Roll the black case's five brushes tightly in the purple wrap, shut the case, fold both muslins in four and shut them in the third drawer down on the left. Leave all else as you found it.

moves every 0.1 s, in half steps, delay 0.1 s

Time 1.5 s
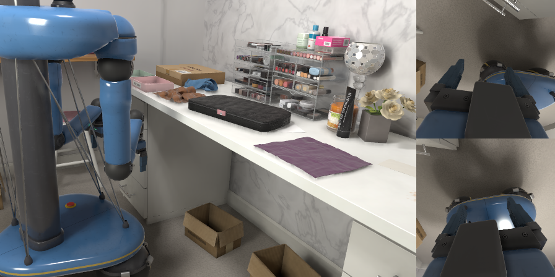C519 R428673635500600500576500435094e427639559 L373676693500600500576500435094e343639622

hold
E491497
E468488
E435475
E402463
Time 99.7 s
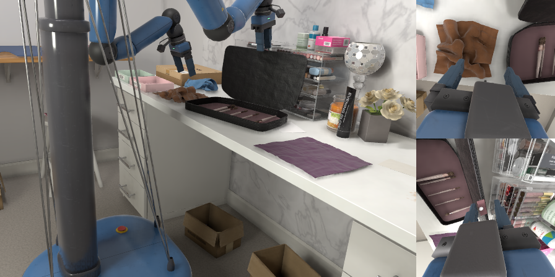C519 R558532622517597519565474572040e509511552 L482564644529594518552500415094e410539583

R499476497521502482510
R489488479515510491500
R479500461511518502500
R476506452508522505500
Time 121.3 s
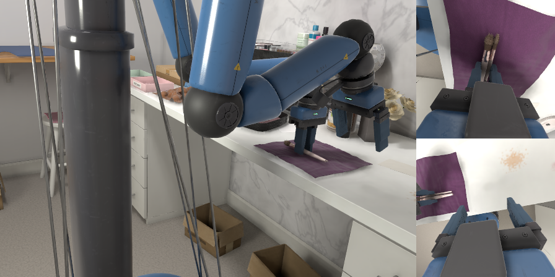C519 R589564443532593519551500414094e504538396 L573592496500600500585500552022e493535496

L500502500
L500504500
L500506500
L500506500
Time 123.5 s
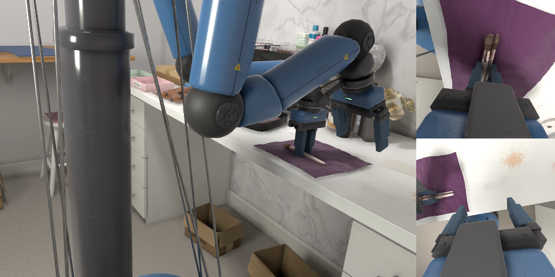C519 R589564443532593519551500414094e504538396 L573594495501600500585500552022e493535496

hold
hold
hold
hold
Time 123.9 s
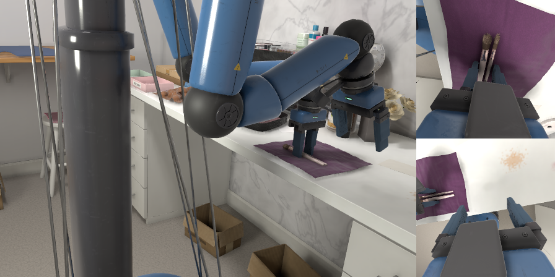C519 R589564443532593519551500414094e504538396 L573594495501600500585500552034e493535496

hold
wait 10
L498476499
L498454499
L500448500499500502500
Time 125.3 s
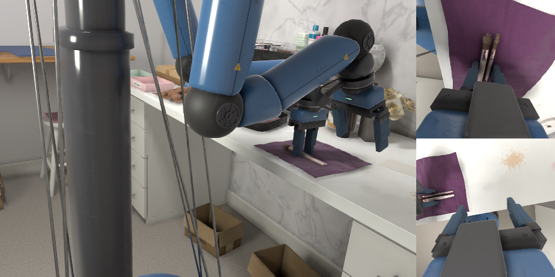C519 R589564443532593519551500414094e504538396 L573592495501600500585500552034e493535496

L498452503499502502500
L492468530500512500500
L486488559500524500500
L484496570500530500500
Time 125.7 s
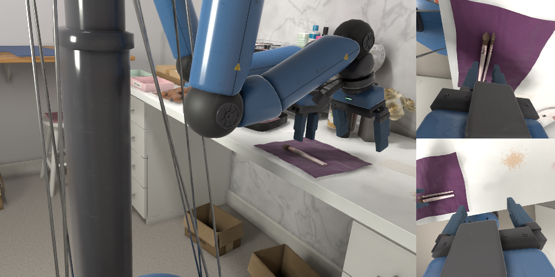C519 R589564443532593519551500414094e504538396 L572582498500600500587500548034e493535497

L481496570500532500500
L481496570502532501500
L483496571502530501500
L484496570500530500500
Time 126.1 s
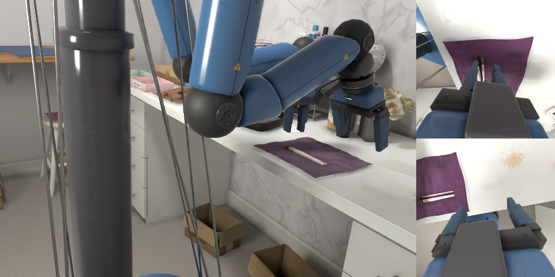C519 R589564443532593519551500414094e504538396 L568581514500600500596500526034e491535501

L483496571500532500500
L481494570502532501500
L481494570502530501500
L484496570500530500500
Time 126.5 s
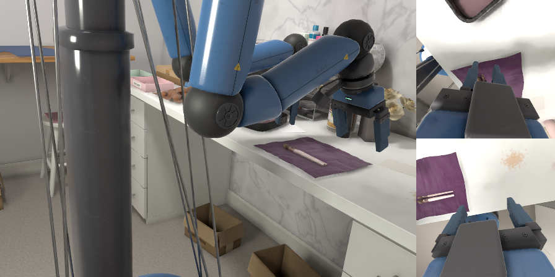C519 R589564443532593519551500414094e504538396 L565580530500600500600500503034e490535505

L484496570500532500500
L481494570500532500500
L481496570500530500500
L483496571502530501500
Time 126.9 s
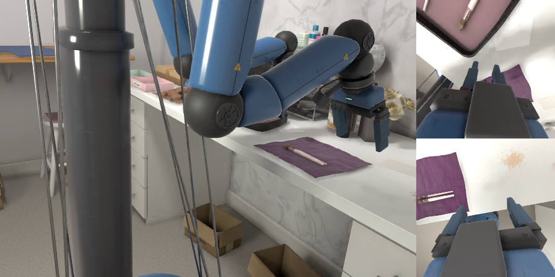C519 R589564443532593519551500414094e504538396 L561579545500600499598500479034e491534510

L484496570502530501500
L489506561500528500500
L496516554501528498500
L497522547503526499500
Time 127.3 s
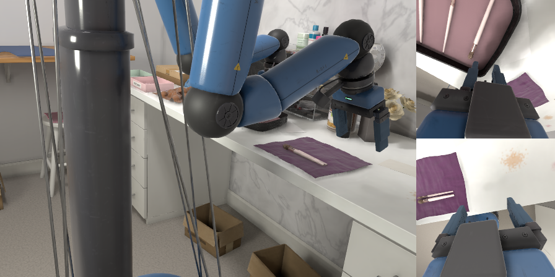C519 R589564443532593519551500414094e504538396 L557579561500600499590500457034e492532516

L499522548502524501500
L499522548500524500500
L498518546500524500500
L498512527500516500500
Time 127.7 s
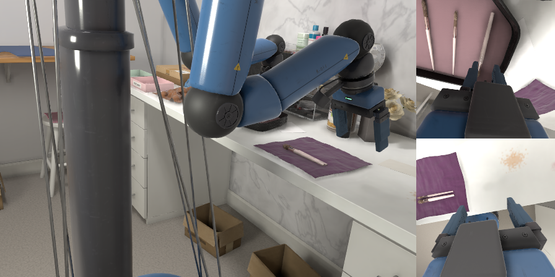C519 R589564443532593519551500414094e504538396 L557584572500600500580500440034e495530522

hold
hold
hold
hold
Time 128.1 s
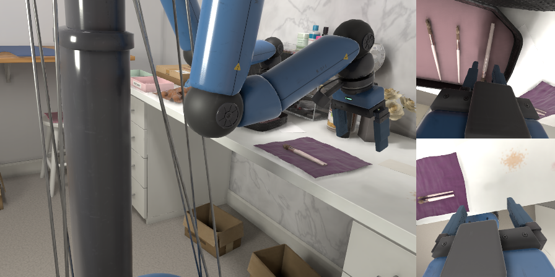C519 R589564443532593519551500414094e504538396 L557586575500600500576500435034e496529524

hold
L502508501500498500497
L502516501
L501520498501496498500
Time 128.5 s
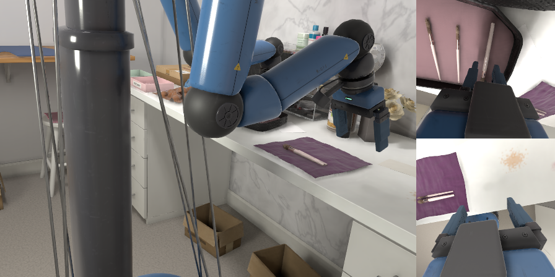C519 R589564443532593519551500414094e504538396 L557587575500600500576500435034e496529524

L501520498
L501520498500496500500
L501518498
L500510500
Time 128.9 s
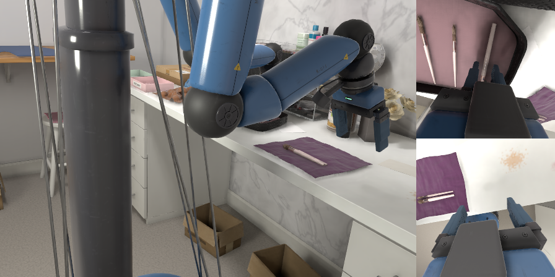C519 R589564443532593519551500414094e504538396 L557591575500600500578500437031e496529524

L500504500
hold
hold
L500498500500500500497
hold
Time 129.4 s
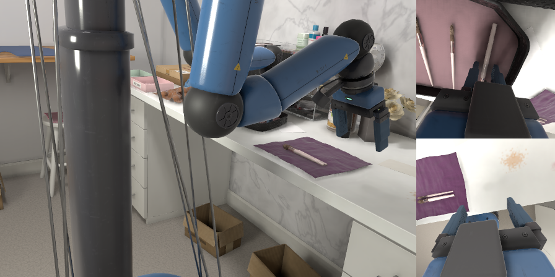C519 R589564443532593519551500414094e504538396 L557593575500600500578500438031e496529524

hold
hold
L500500500500500500497
hold
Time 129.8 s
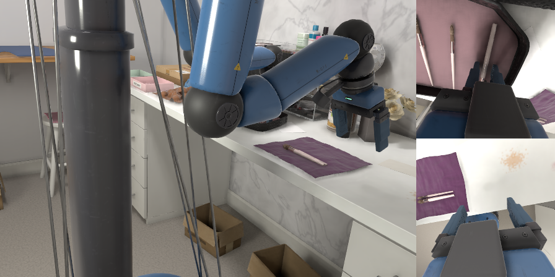C519 R589564443532593519551500414094e504538396 L558593575500600500578500438025e496529524

L500500500500500500497
hold
L500498500500500500497
hold
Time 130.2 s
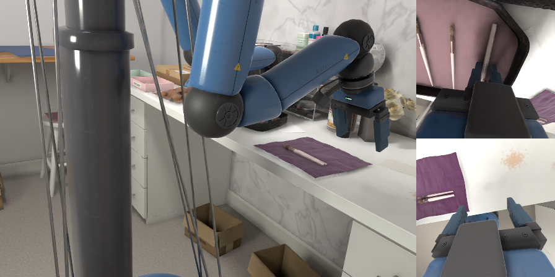C519 R589564443532593519551500414094e504538396 L558593575500600500578500438019e496529524

L498500499500500500497
hold
L500500500500500500497
hold
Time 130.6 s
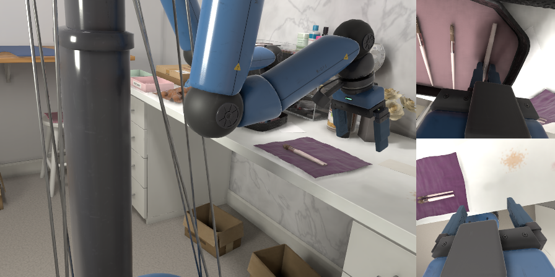C519 R589564443532593519551500414094e504538396 L557593575500600500578500438013e496529524

L500500500500500500497
hold
L500500500500500500497
hold
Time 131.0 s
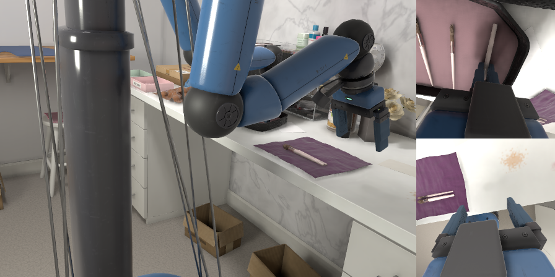C519 R589564443532593519551500414094e504538396 L558593575500600500578500438011e496529524

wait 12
L498476499
L498452499
L500446500
L499450495500498500500
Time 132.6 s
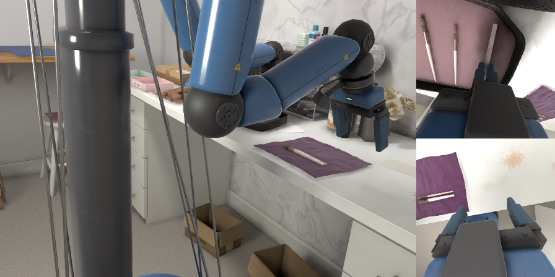C519 R589564443532593519551500414094e504538396 L557588575500600500578500438010e496529523

L498468476500488500500
L497488454500478500500
L498494445500474500500
L499496443500474500500
